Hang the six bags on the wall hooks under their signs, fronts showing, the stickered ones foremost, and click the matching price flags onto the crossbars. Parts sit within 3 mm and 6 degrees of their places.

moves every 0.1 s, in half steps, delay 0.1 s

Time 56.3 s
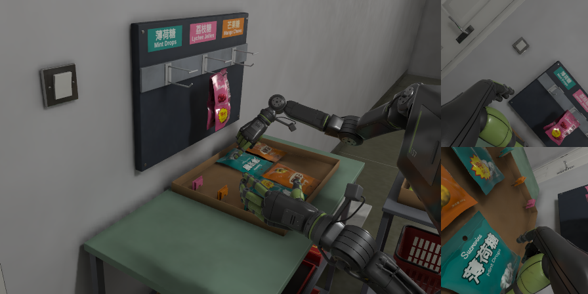C524 R529660596464591522447500415071t515488623i516605624m506543574r490540566l479539560e624623578 L533601441485497599598511515096t515512623i521394624m504394625r487393622l472396602e625646374

R502542499
R502532499
R502522499502500499500
R503514497
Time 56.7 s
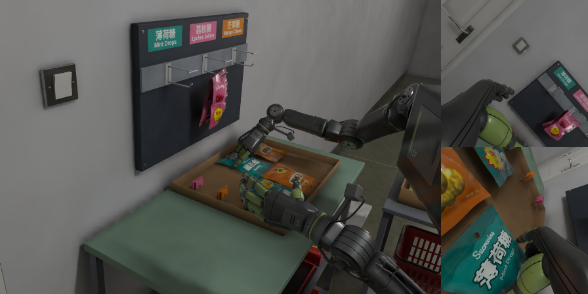C524 R529668596464590523447500415071t515488623i516605624m506543574r490540566l479539560e624625576 L533601441485497599598511515096t515512623i521394624m504394625r487393622l472396602e625646374

R503506497
hold
Rt501505502i499490502
R502500499t501512502i499483502
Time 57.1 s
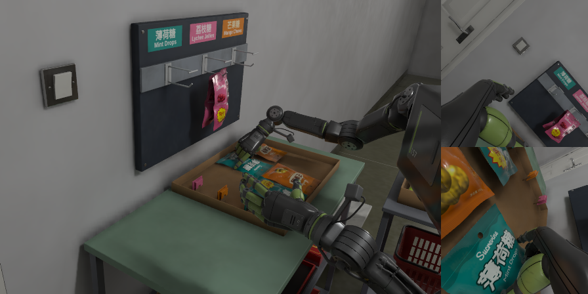C524 R529669596464590523447501415071t514488623i515605624m506543574r490540566l479539560e624625576 L533601441485497599598511515096t515512623i521394624m504394625r487393622l472396602e625646374

Rt501512501i500484501
Rt501513501i500488500
Ri501488500
Rt501504500i501487500
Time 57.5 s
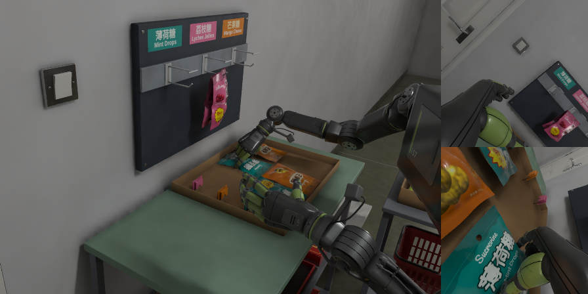C524 R529669596464590523447501415053t514498625i514588625m506543574r490540566l479539560e624625576 L533601441485497599598511515096t515512623i521394624m504394625r487393622l472396602e625646374

Rt501494499i501487500
Ri501487501
Rt501510501i501494500m500500499r500500499
Rt501522501i502489499m500500497r500500497l501500498
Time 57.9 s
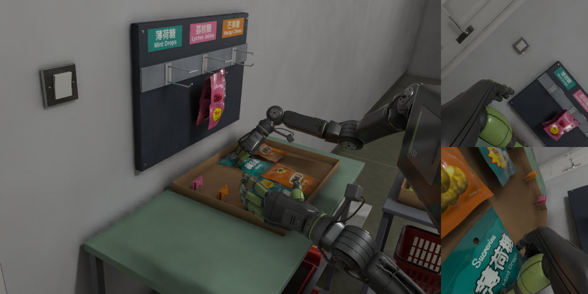C524 R529669595464590523447500415055t514492624i514581626m506543574r490540566l479539560e624625576 L533601441485497599598511515096t515512623i521394624m504394625r487393622l472396602e625646374

Rt502528500i503483497
Rt502523499i502482497m500500497r500500497l501500497
Rt502520498i502482497m500500497r500500497
Rt502519497i502484497m500500497r500500497l501500497
